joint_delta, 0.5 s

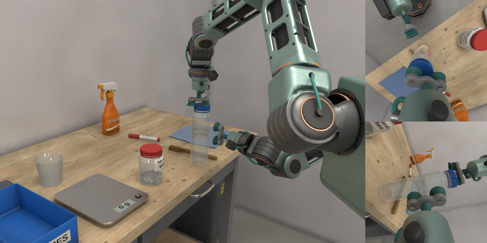R joints 68 -14 67 87 -59 61 -46, 488 271 1036, 83 55 -1, 0 2 100, 40. L joints 143 -8 -27 98 -33 -46 4, 550 319 1112, 0 -1 -100, 4 100 -1, 0. Torso joints 720. Camera -448 586 1412, 92 -20 -33, -20 -98 4

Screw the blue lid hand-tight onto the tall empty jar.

R484499555435610446573460 L487493498500508510498500
